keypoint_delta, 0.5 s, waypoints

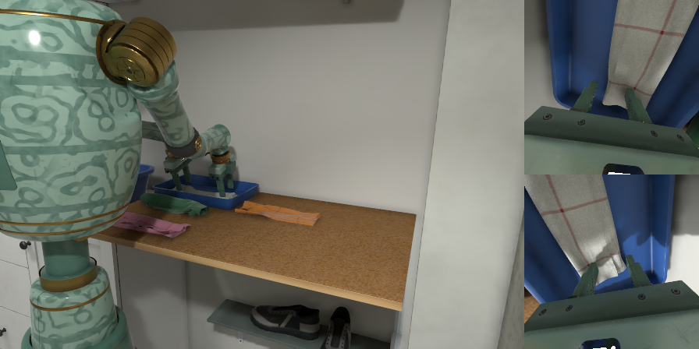R -126 404 1341, 12 96 27, 41 -29 87, 50. L -298 406 1421, 13 96 26, -41 29 -87, 50. Base. Camera 440, 0 25 97, 100 -1 0

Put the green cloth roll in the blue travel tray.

R493459489501500503501498502 L495459487502500504501497503 B500500500
